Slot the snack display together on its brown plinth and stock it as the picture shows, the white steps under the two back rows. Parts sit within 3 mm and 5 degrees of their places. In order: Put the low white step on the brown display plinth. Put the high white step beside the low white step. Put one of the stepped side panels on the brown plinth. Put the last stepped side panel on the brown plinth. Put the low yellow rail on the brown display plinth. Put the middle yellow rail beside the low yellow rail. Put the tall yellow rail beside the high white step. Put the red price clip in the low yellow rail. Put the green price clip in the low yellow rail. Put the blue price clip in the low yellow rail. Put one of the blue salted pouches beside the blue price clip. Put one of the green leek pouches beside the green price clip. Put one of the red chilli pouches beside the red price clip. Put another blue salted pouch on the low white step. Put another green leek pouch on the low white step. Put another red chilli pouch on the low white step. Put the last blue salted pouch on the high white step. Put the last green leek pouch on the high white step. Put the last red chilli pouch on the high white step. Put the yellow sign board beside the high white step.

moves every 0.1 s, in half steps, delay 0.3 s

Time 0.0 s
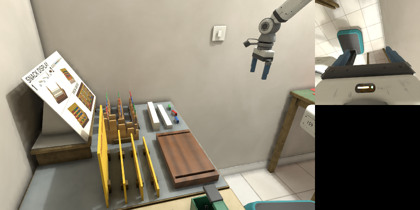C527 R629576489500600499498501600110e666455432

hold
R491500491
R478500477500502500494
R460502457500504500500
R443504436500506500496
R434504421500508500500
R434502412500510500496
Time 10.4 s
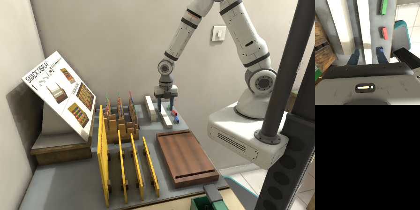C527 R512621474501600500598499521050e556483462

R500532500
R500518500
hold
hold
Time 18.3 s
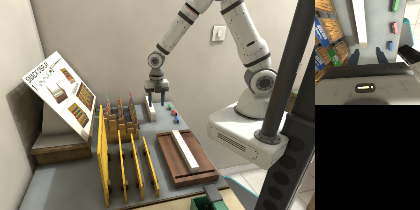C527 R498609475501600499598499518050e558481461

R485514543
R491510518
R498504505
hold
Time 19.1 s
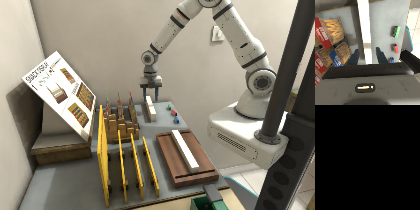C527 R493612490501600499598499518050e553486469

R500548500
R500546500
R500540500
R500532500
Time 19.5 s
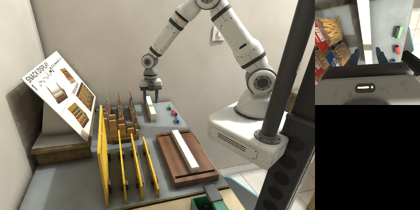C527 R492618490501600500598499518050e549489470

R500518500
R502506499
hold
R500500500500500500460
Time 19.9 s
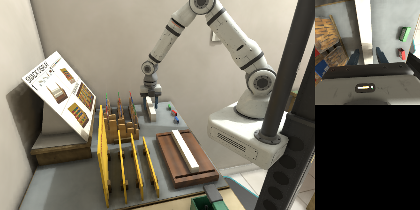C527 R492625490501600499598499517050e546493471

R500500500500500500460
R500500500500500500460
R500498500500500500460
R500498500500500500460
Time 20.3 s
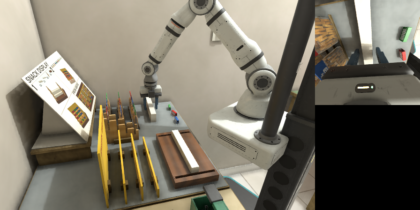C527 R492625490501600500598499517049e546493471

hold
hold
hold
hold
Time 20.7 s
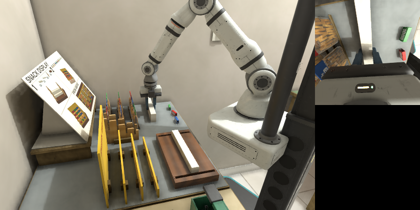C527 R492625490501600500598499517028e546493471

hold
R504484494
R505468482
R512458455
R519460429
R524464411
R527468403500498500500
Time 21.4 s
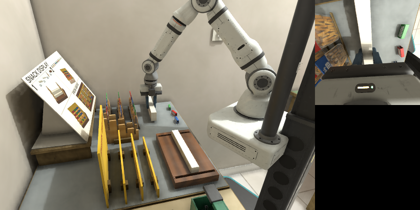C527 R493621487501600500598499517028e548491470

R528472400
R527476399
R527478399498498501500
R527480399497496499500
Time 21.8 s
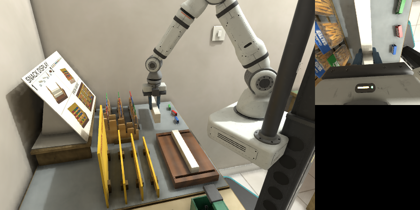C527 R499613466501600500598499518028e556482457

R529482398
R528482396500498500500
R528482396500498500500
R528484396
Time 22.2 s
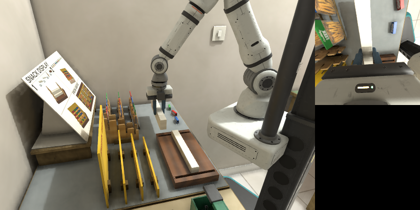C527 R504609448501600500598499520028e561479450

R529486398
R528488396500498500500
R528490396500496500500
R528494396
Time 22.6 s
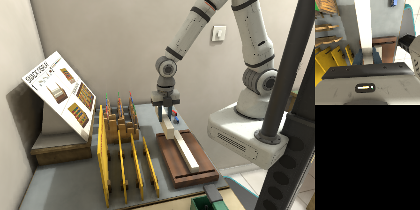C527 R511606424501600500598499521028e568476438

R527500403497498499500
R523508414
R517516437
R508520461
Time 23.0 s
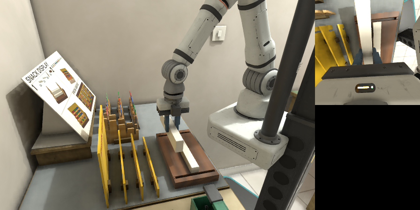C527 R517605403501600501597499522028e571476429

R503514483
hold
hold
hold
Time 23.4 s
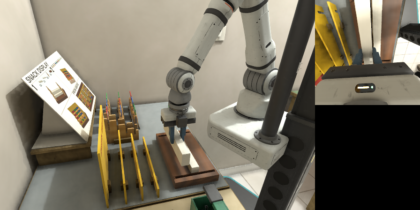C527 R519608394501600500597499523028e569478424

R501504502
R501510502
R500514500
R500516500
R500522500
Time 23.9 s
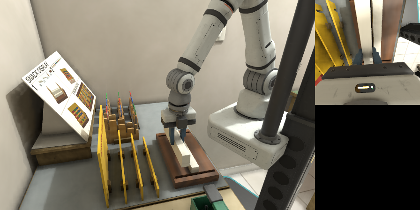C527 R519609394501600500597499523028e569478424

R500526500
R500526500
R500522500
R500512500
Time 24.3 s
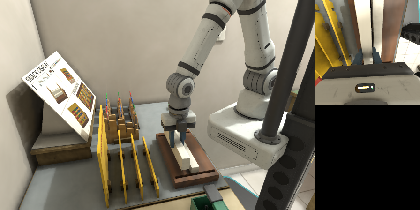C527 R519613394501600500597499523028e566480422

hold
hold
R500502500500500500514
R500502500500500500510
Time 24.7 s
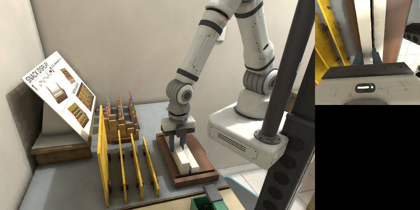C527 R519617394501600500597499523028e564481421

hold
hold
hold
hold
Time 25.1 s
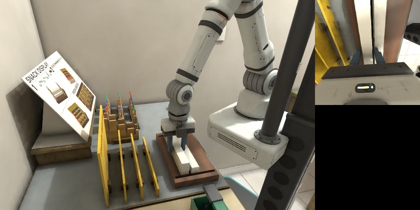C527 R519617394501600500597499523042e564482421

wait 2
R500480500
R497462504
R479452517
R459456530
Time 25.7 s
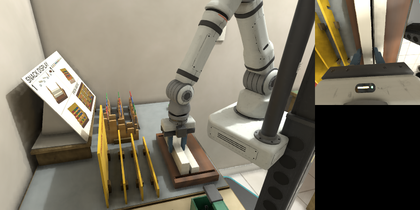C527 R519616394501600500597499523038e565481421

R446468539500492500500
R448480540500484500503
R458488533500474500500
R469492524500466500500
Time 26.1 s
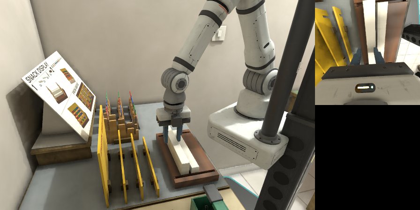C527 R512607399501600500597499525038e567478427

R474494519501462502495
R474494519503462501494
R473494522502464499500
R468494522500464500500
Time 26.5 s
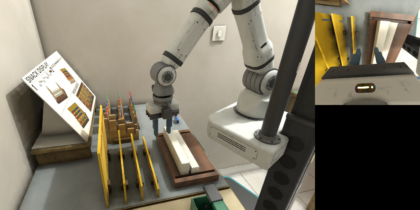C527 R505605405501600499589500546041e564479429

R467494524500462500500
R465494528500462500500
R463494529500464500500
R459492530501464502497
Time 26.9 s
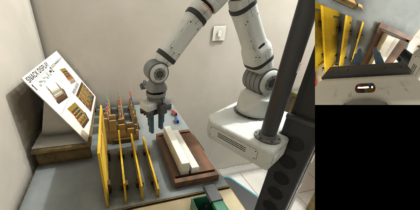C527 R498604410501600500574499568035e561481431

R455492532501462502500
R456492534500462500506
R456494534500464500500
R459494530500464500500
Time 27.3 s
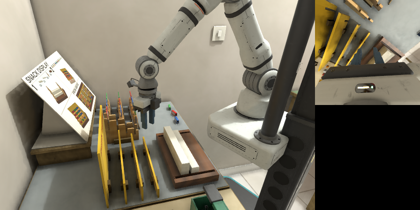C527 R490602416501600500553500585032e557482434

R462494527500462500500
R465494525500462500500
R467496524501464502500
R471496523501464502497
